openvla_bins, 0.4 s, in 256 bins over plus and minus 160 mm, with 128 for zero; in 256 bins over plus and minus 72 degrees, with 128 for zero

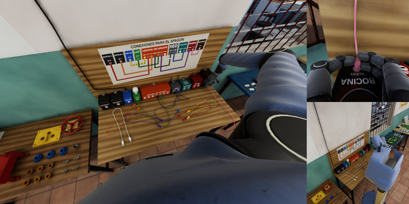R 611 -184 1172, -10 54 83, -96 17 -22, 6, tips 0 -18 159, 15 6 160, -15 16 161. Base. Head -20 54. Camera 885, -1 -58 -81

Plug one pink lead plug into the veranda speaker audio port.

128 128 128 128 128 128 0 128 128 128 128 128 128 128 128 128 128 128 128 128 128
